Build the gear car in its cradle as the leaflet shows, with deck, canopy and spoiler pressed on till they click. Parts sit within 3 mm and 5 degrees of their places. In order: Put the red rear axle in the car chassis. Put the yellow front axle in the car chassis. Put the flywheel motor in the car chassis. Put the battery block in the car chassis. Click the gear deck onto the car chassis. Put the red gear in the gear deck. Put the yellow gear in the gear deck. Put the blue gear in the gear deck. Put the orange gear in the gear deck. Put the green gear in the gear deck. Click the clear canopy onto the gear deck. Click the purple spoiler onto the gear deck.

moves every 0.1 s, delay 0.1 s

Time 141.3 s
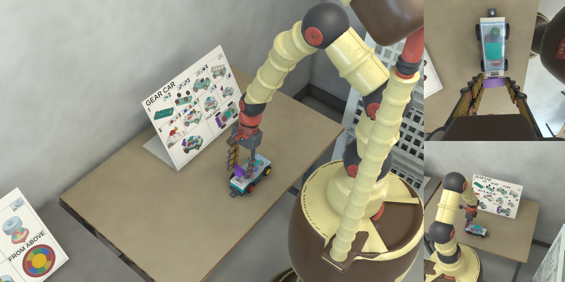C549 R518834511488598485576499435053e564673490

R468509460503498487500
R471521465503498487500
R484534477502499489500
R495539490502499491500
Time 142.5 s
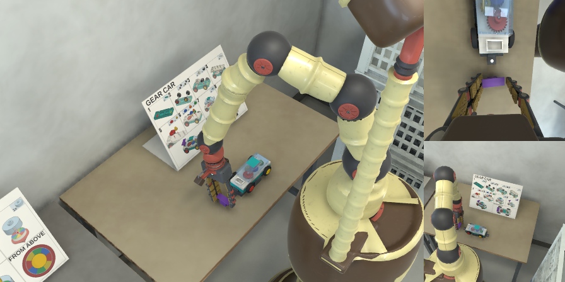C549 R504853494515598491576482437063e532689485

hold
R501497500501500501500
R502490501503500505500
R503482501505501509500
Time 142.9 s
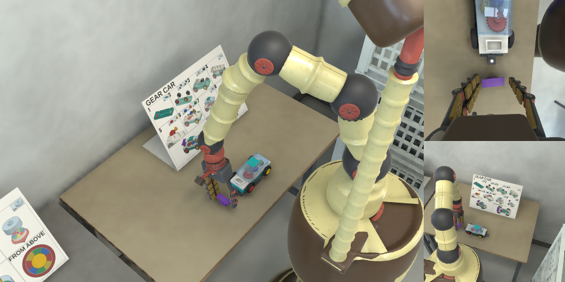C549 R504853494514599492576484437074e533689485

R503478500506501511500
R503481500506501510500
R501488501
R500495501501501502500
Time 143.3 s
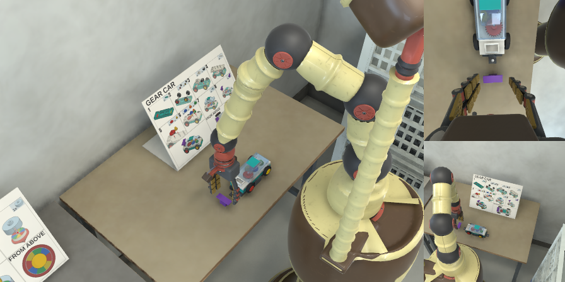C549 R505845494500600500576500435074e542680480

hold
hold
R500506500
R499513500
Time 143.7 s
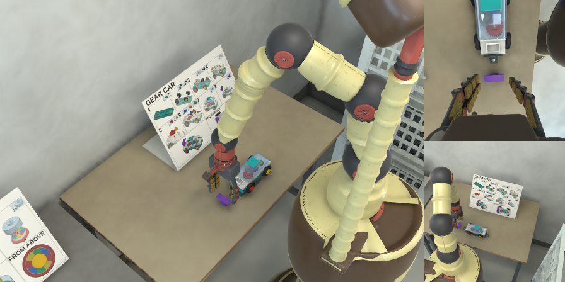C549 R504845494500600500576500435074e543680480

R499516500
R500513500
R501507500
hold
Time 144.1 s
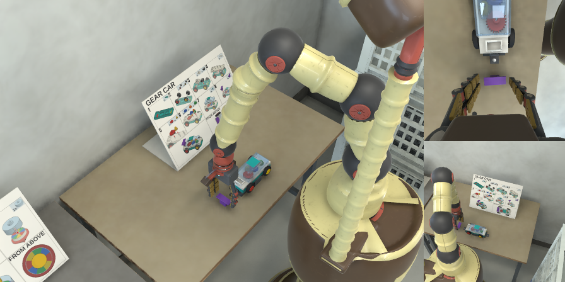C549 R503852494500600500576500435074e538684481

hold
R502498500500500500470
hold
hold
hold
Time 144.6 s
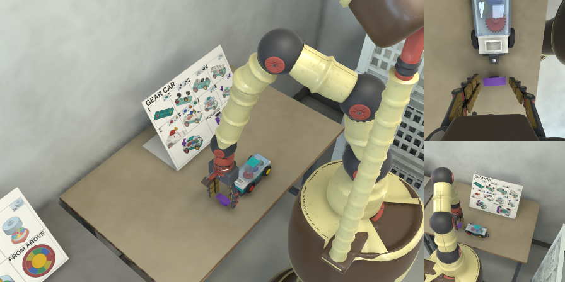C549 R503852494500600500576500435074e538685481

hold
hold
hold
hold
